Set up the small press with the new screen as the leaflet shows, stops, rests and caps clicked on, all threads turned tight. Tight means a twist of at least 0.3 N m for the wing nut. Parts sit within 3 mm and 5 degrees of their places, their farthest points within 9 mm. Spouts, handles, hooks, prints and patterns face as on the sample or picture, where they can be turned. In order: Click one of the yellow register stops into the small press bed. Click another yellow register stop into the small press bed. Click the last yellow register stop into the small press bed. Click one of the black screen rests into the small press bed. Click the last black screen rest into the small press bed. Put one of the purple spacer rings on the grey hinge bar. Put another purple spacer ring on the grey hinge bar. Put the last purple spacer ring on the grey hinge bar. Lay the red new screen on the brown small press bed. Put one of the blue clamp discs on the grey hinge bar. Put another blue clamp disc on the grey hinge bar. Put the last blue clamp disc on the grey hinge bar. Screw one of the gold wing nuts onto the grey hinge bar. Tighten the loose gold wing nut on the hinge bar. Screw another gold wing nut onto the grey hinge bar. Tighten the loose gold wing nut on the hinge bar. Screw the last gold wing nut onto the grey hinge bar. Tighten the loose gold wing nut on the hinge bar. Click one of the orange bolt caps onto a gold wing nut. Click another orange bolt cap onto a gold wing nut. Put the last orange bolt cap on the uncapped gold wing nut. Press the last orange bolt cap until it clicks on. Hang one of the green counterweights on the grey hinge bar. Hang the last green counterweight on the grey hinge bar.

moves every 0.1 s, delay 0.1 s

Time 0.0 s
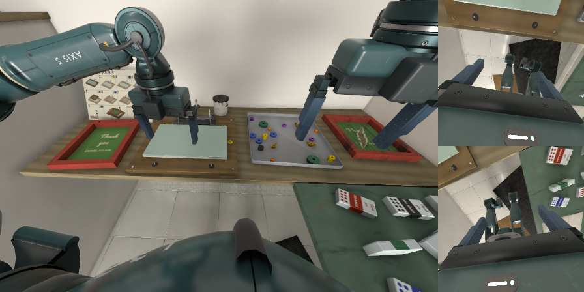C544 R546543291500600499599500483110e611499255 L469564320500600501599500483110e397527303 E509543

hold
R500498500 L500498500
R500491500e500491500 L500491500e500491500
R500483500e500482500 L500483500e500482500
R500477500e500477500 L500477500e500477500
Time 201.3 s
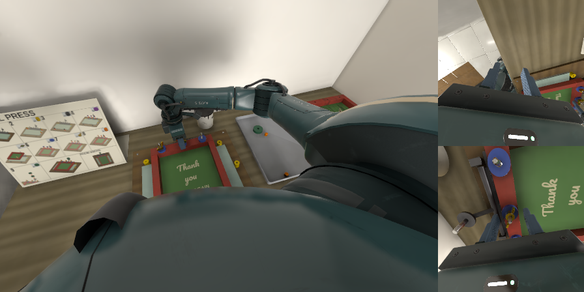C553 R459623342500600500554500416050e534564334 L385586247500600500525500597045e374538173 E469553

R500499499500444500500
R501499500500444499500
R501500500500443499500e500496501
R500500500500443499500
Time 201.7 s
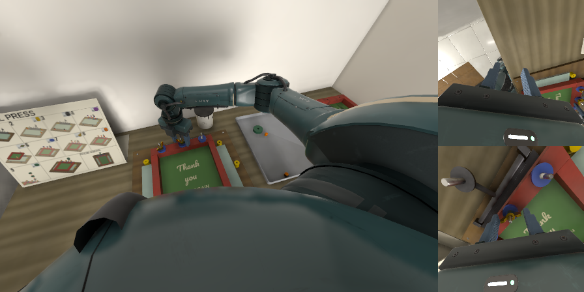C553 R459623342500600500599500484050e534561335 L385586247500600500525500597045e374538173 E469553

R500500500500444500500
R500500501499444500500
R501500501499444499500
R501500501500445499500
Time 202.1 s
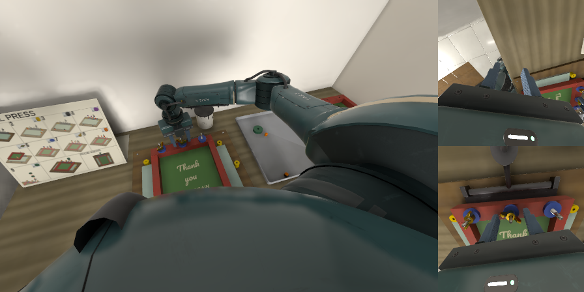C553 R459624342500600500579500562050e534558336 L385586247500600500525500597045e374538173 E469553

R500500500500448500500
R500500500500455500500
R500500500500473500500
hold
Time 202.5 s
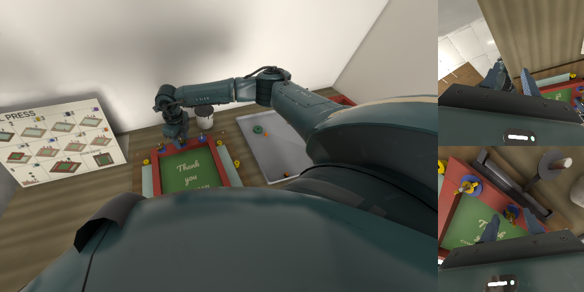C553 R459624342500600500528500596050e534557337 L385586247500600500525500597045e374538173 E469553

hold
hold
R500500501500500500460
R500500500500500500460
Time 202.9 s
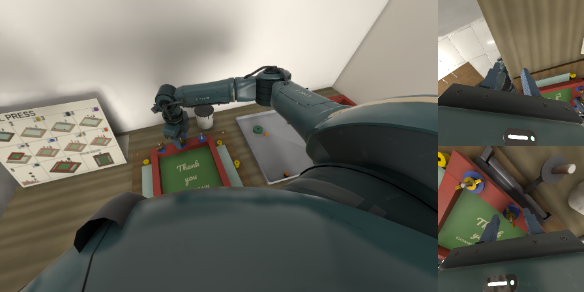C553 R459624342500600500527500596044e534557337 L385586247500600500525500597045e374538173 E469553

R500500500500500500460
R500500500500500500465
hold
hold
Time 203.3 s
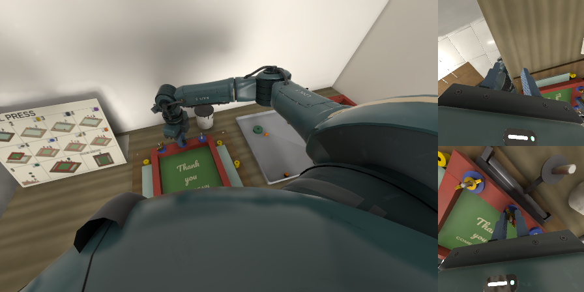C553 R459624342500600500527500596017e534557337 L385586247500600500525500597045e374538173 E469553

hold
hold
R500500500500509500500
R500500500500524500500
R500500500500539500500
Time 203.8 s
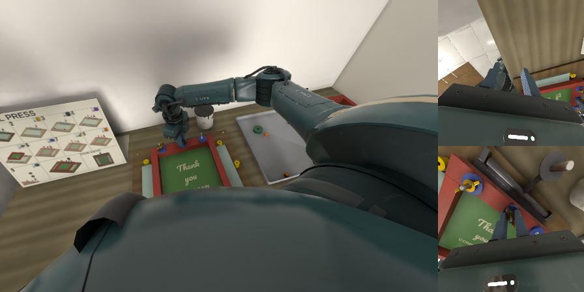C553 R459624342500600500542500591016e534557337 L385586247500600500525500597045e374538173 E469553

R500500500500549500500
R500500500500554500500
R500500500501556500500
R500500500501556500500
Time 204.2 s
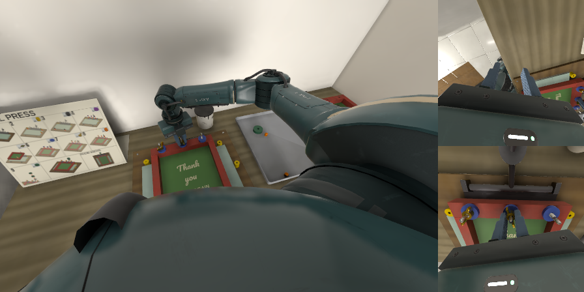C553 R459624342500600500593500536016e534559336 L385586247500600500525500597045e374538173 E469553

R500500500501556500500
R500500500500556501500
R500500500500556501500
R500500500500556501500e500510497
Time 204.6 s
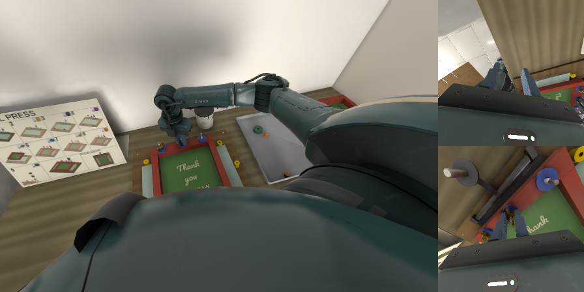C553 R459624342500600500594500465016e534561335 L385586247500600500525500597045e374538173 E469553

R500500500501556500500
R500500500501556500500
R500500500500556501500
R500500500500556501500
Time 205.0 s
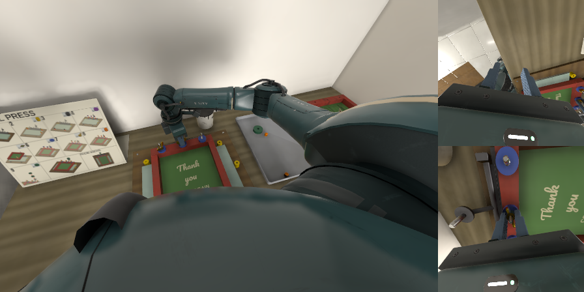C553 R459624342501600500537500407016e533565334 L385586247500600500525500597045e374538173 E469553

R500500500501556501500
R500500500501556500500
R500500500501556500500
R501500500501556501500
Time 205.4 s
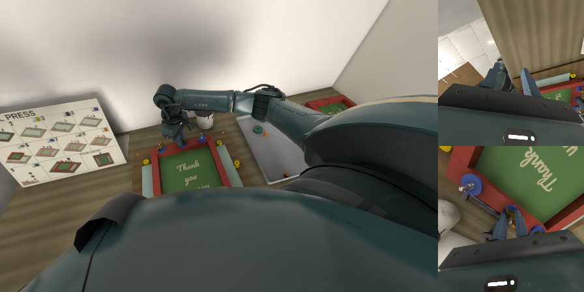C553 R458624342500600500448500415016e533569332 L385586247500600500525500597045e374538173 E469553

R501500500501556501500
R501500500500556500500
R501501500500556500500e498513493
R501501500500557500500
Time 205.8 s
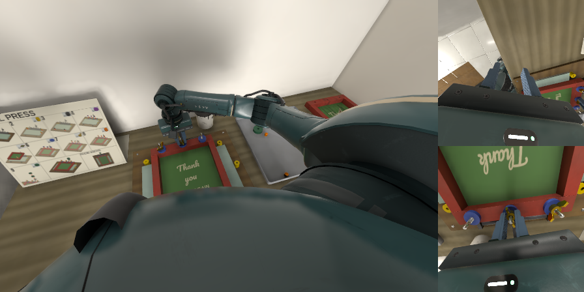C553 R459624342500600500402500481016e533573330 L385586247500600500525500597045e374538173 E469553

R501501500500556500500
R501501500500556500500
R501501499500556500500
R501501499501556500500
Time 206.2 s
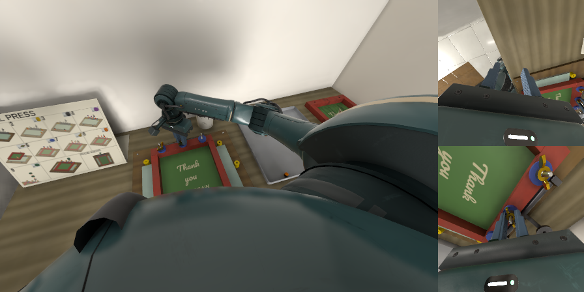C553 R459624342500600500420500560016e532578327 L385586247500600500525500597045e374538173 E469553

R501501499501556500500
R501501499500554501500
R501501499500549501500
R501501499500536500500
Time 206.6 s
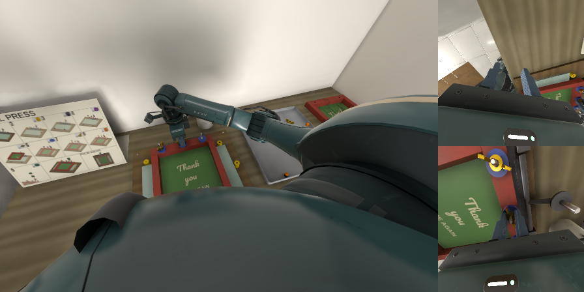C553 R459624342500600500486500599016e531582324 L385586247500600500525500597045e374538173 E469553

R501501499500517500500
hold
hold
R501501500500500500534
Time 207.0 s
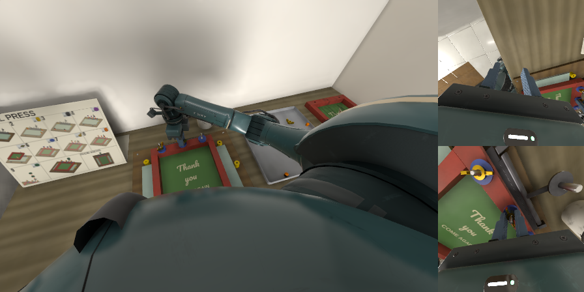C553 R459624342500600500501500600016e531583323 L385586247500600500525500597045e374538173 E469553

hold
hold
hold
hold
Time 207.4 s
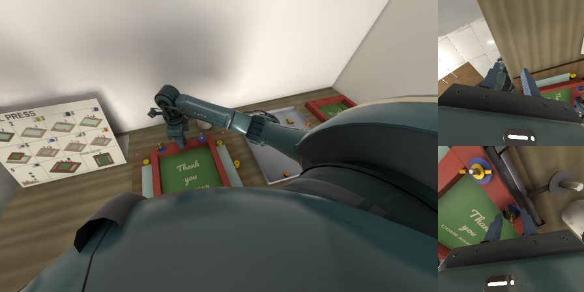C553 R459624342500600500502500600047e531583323 L385586247500600500525500597045e374538173 E469553

hold
R500500500501497500500
R500500500500484500500
R499499500500468499500
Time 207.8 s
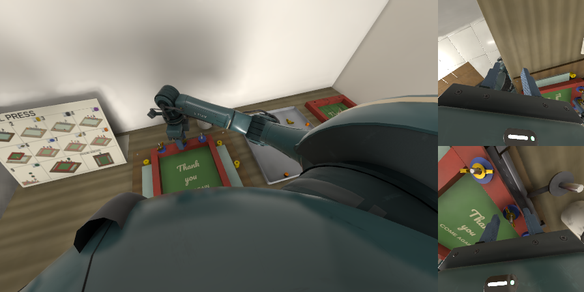C553 R459624342500600500497500600050e531583324 L385586247500600500525500597045e374538173 E469553

R499499501500456499500
R499500501500448500500
R500500501499445500500
R500500500499444500500e502491506
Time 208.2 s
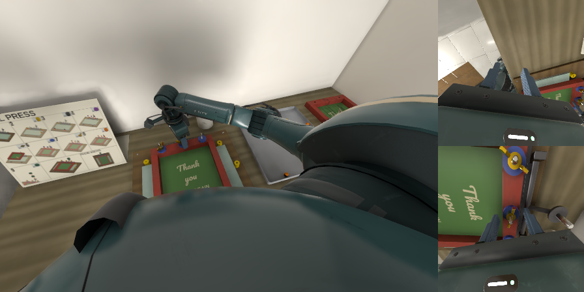C553 R459624342500600500435500576050e532579327 L385586247500600500525500597045e374538173 E469553

R499500500500444500500
R499500500500445500500
R499499501500445500500
R499500500500444499500
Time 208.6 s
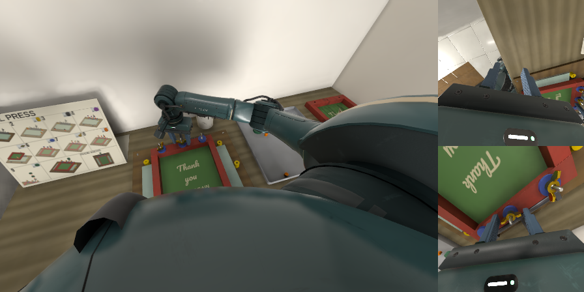C553 R459624342500600500400500493050e533574330 L385586247500600500525500597045e374538173 E469553

R499500500500444499500
R500500499500444500500
R500500499499445500500
R500499499499445499500
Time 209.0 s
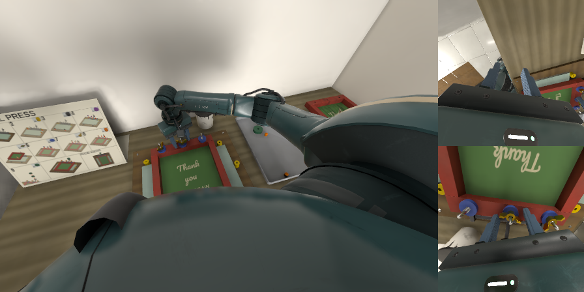C553 R459624342500600500437500422050e533569332 L385586247500600500525500597045e374538173 E469553

R499499500500444500500
R500500500500444500500
R500500499500444499500
R500500500500445499500
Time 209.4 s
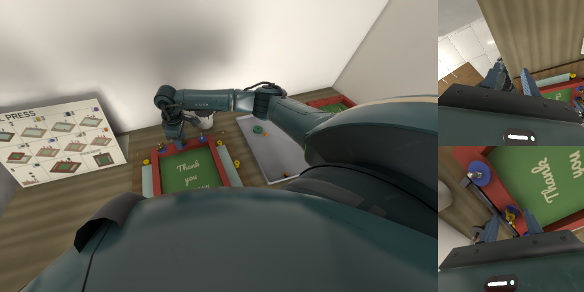C553 R458624342500600500515500401050e533565334 L385586247500600500525500597045e374538173 E469553

R500500499499445500500
R501500500499444500500e502496502
R501500500500444500500
R501500500500444499500
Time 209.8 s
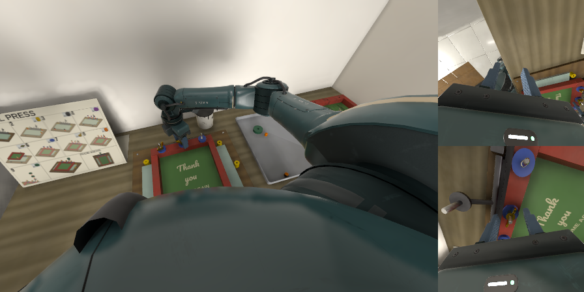C553 R459624342500600500583500444050e534563335 L385586247500600500525500597045e374538173 E469553

R500499500500444499500
R500500500500444499500
R501500500500445500500
R501500500499445500500
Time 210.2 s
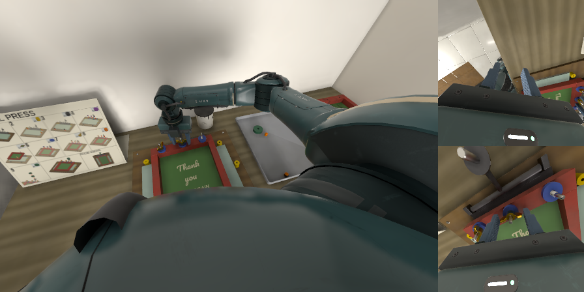C553 R459624342500600501597500523050e534560336 L385586247500600500525500597045e374538173 E469553

R501500500499444499500
R500500501500445499500
R499499501500449500500
R500500500500456500500
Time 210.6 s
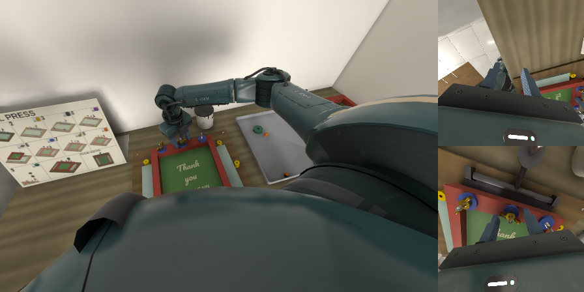C553 R459624342500600500552500586050e534557336 L385586247500600500525500597045e374538173 E469553

R500500500500473500500
R500500500
hold
hold
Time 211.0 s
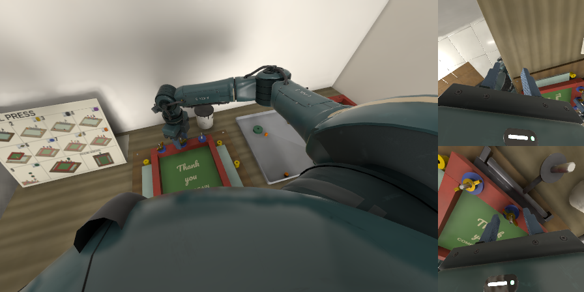C553 R459624342500600500530500595050e534556337 L385586247500600500525500597045e374538173 E469553

R500500500500500500460
R500500500500500500460
R500500500500500500460
R500500500500500500461
hold
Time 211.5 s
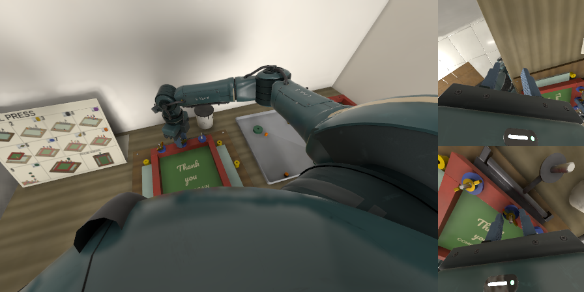C553 R459624342500600500530500595025e534556337 L385586247500600500525500597045e374538173 E469553

hold
hold
hold
R500500500500508500500
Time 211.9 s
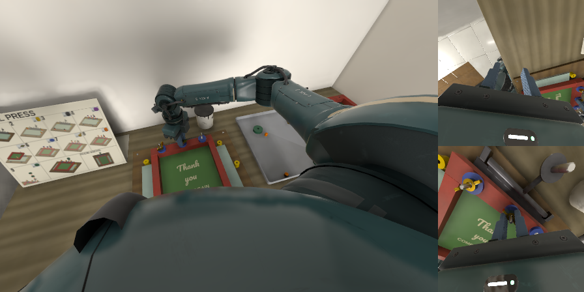C553 R459624342500600500530500596016e534556337 L385586247500600500525500597045e374538173 E469553

R500500500500524500500
R500500500500538500500
R500500500500548500500
R500500500501553500500
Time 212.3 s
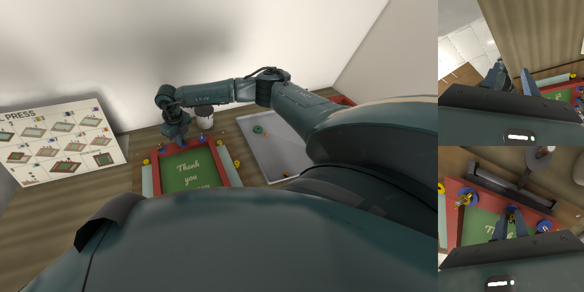C553 R459624342500600500572500569016e534558336 L385586247500600500525500597045e374538173 E469553

R500500500501554500500
R500500500500554500500
R500500500500555501500
R500500500501555501500
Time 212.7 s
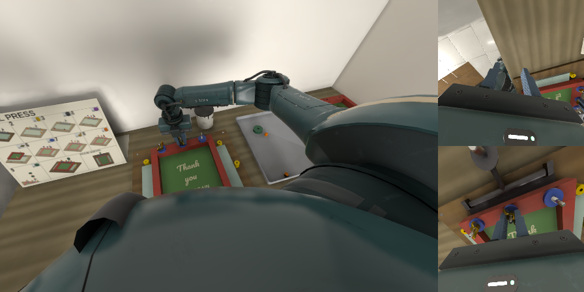C553 R459624342500600500600500506016e534559336 L385586247500600500525500597045e374538173 E469553

R500500500501555501500e501510497
R500500500500555501500
R500501500500555501500
R500501500500554501500
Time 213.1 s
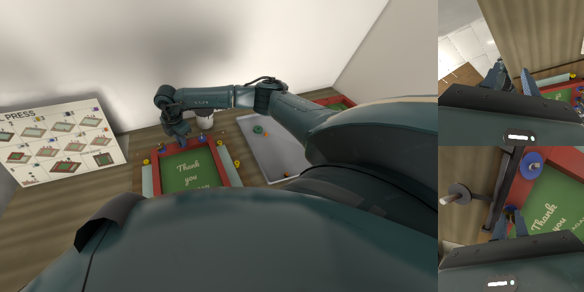C553 R459624342500600500566500425016e533564334 L385586247500600500525500597045e374538173 E469553

R500501500500554501500
R500501500501555500500
R500501500501555500500
R500501500501555501500
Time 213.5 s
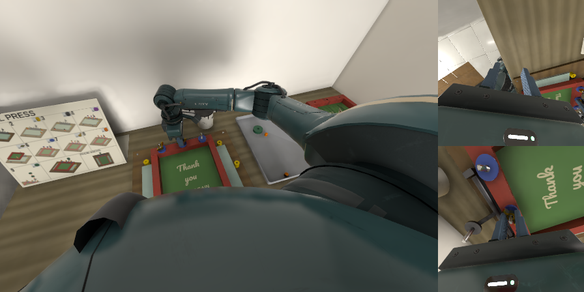C553 R458624342500600500491500400016e533567333 L385586247500600500525500597045e374538173 E469553

R500501500501555501500
R500501500500554500500
R500501500500554500500
R501501500500552500500
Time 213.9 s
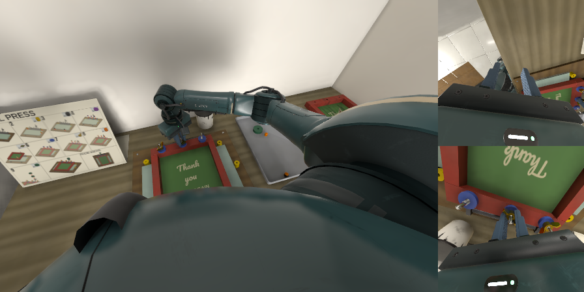C553 R458624342500600500422500438016e533570332 L385586247500600500525500597045e374538173 E469553

R501501500501548500500
R500501500501537500500
R500501501500519500500
hold
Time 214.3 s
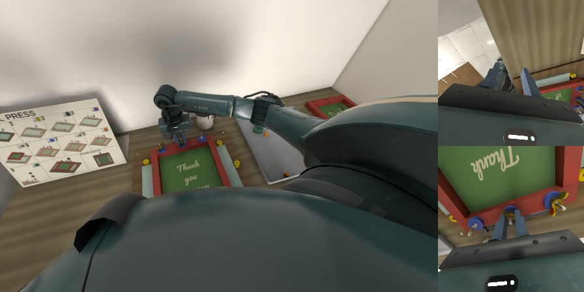C553 R459624342500600500402500481017e533572331 L385586247500600500525500597045e374538173 E469553

hold
R500501501500503500519
hold
hold
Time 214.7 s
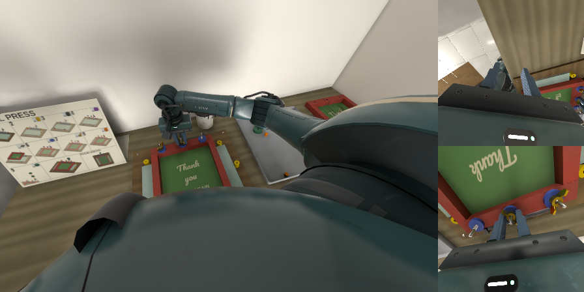C553 R459624342500600500401500483026e533572331 L385586247500600500525500597045e374538173 E469553

hold
R500498499
R500489500
R501477500
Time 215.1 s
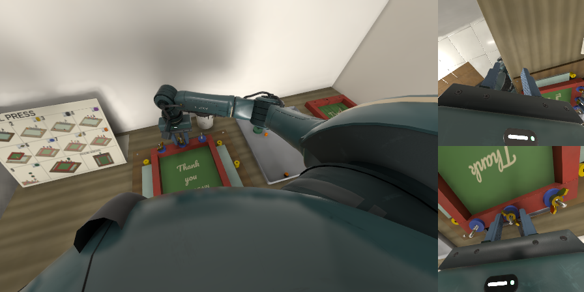C553 R459622342500600500401500484036e533572331 L385586247500600500525500597045e374538173 E469553

R506462500500498500500
R514453500500495500500
R532460501500492500500e531477512
R551476502500491500500e552474511
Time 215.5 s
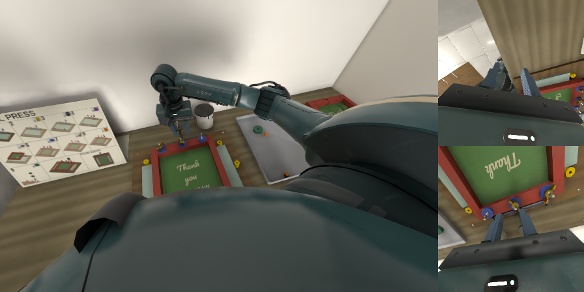C553 R466605343500600500403500477036e540564335 L385586247500600500525500597045e374538173 E469553

R562493503500490500500e563481504
R564504503499489500500
R564511504499488499500
R563513507500488499500
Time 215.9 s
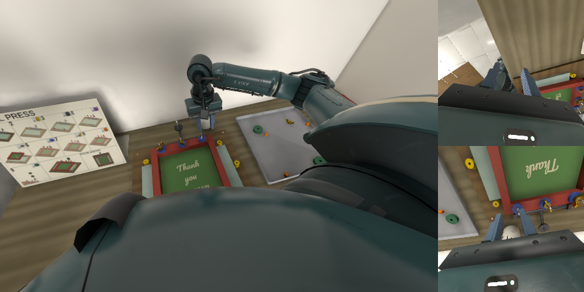C553 R493605344500600500407500462036e567558333 L385586247500600500525500597045e374538173 E469553

R563514509500487499500
R563514511499487500500
R562513514499487500500
R561513517500487499500
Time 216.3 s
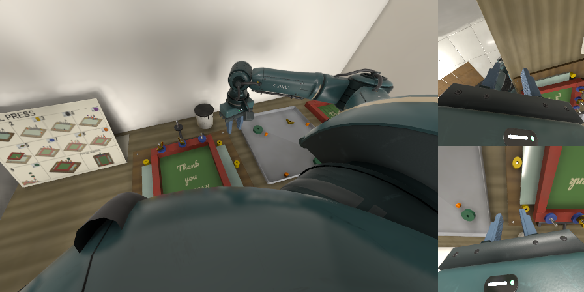C553 R520611349499600500416499445036e591553322 L385586247500600500525500597045e374538173 E469553

R560514519500487499500
R559514522500487499500
R558513525500487500500
R557513527500487500500
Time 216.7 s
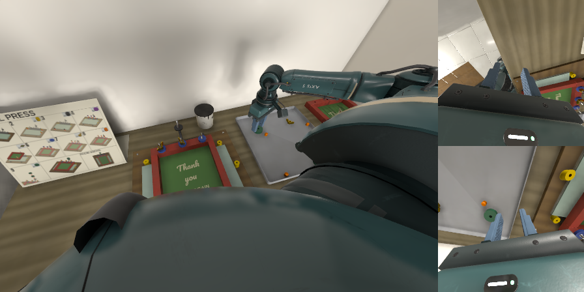C553 R545617358500600500428500430036e603546312 L385586247500600500525500597045e374538173 E469553

R556513530500487500500
R554513532500487499500
R552513534500488499500
R551513535500489500500
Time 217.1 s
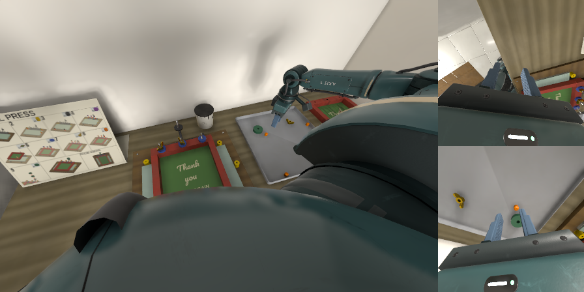C553 R569623371500600500442500419036e605544310 L385586247500600500525500597045e374538173 E469553

R549513535500490500500
R546514533500490499500
R537516528500492499500
R528516523501494500500
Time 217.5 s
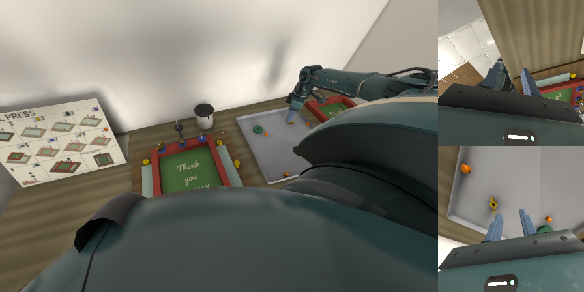C553 R588629385500600499453499412036e600550315 L385586247500600500525500597045e374538173 E469553

R516515515
R508512508
R502507503
hold
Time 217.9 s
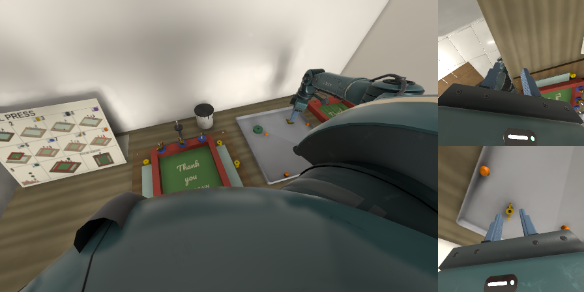C553 R594634389500600500456500410036e596554318 L385586247500600500525500597045e374538173 E469553

hold
hold
hold
R499505501
R498509502
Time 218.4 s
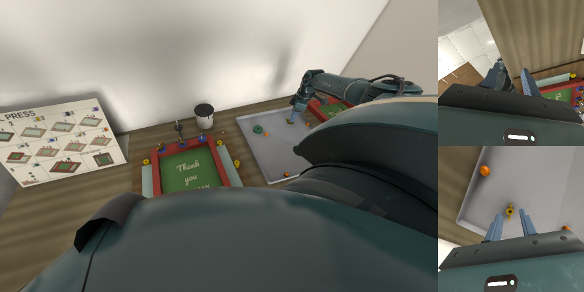C553 R593634389500600500456500410036e595555318 L385586247500600500525500597045e374538173 E469553

R498512501
R500513500
R500514500
R500512500
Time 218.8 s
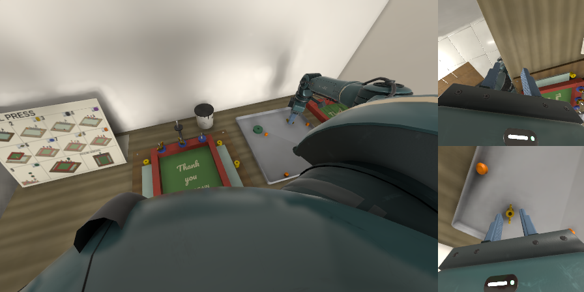C553 R593639390500600500456500410036e593557319 L385586247500600500525500597045e374538173 E469553

R500507500
hold
hold
hold
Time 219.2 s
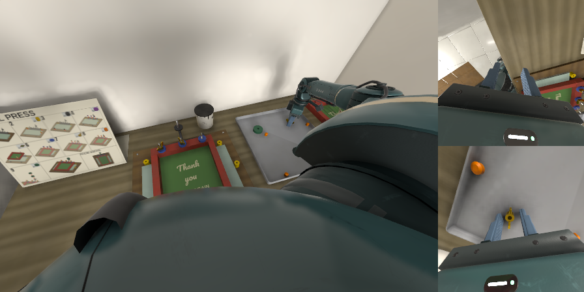C553 R593642390500600500456500410036e592559320 L385586247500600500525500597045e374538173 E469553

R500500500500500500464
hold
hold
hold
hold
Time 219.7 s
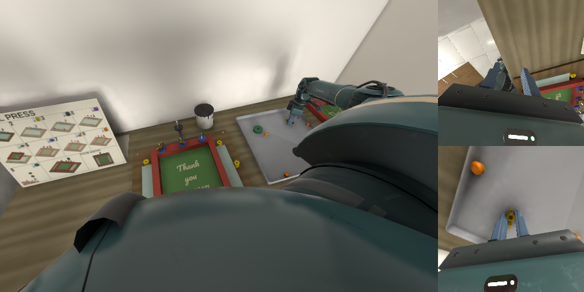C553 R593642390500600500456500410017e592559320 L385586247500600500525500597045e374538173 E469553

hold
R500494500
R500485500
R498472498500496500500
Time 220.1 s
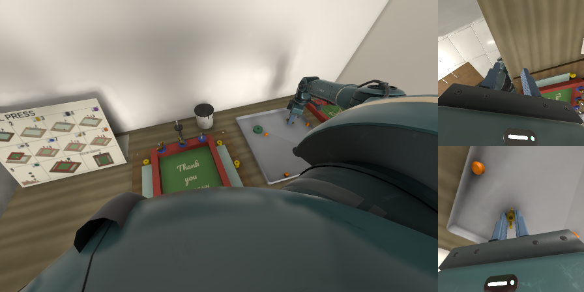C553 R593640390500600500456500410016e592558319 L385586247500600500525500597045e374538173 E469553

R493459494500487500500
R483455485499477500500
R470461475499470500500
R460472467499465500500
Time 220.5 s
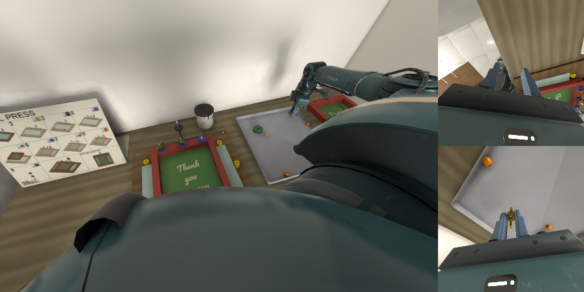C553 R585622384500600500485500401016e602547313 L385586247500600500525500597045e374538173 E469553

R454480463499461500500
R451485463499459500500
R450488465499457501500
R448489467499456501500
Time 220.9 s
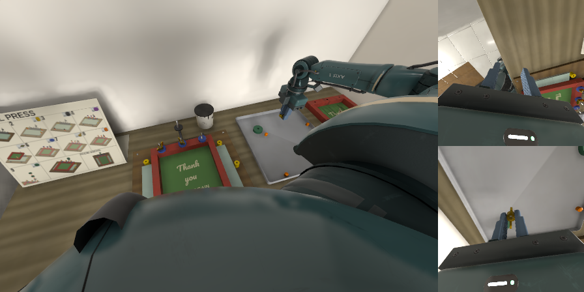C553 R568615370501600500536500407016e606542308 L385586247500600500525500597045e374538173 E469553

R446488469499455500500
R444488473499454500500
R443488476499453500500e483512519
R442488480500454500500
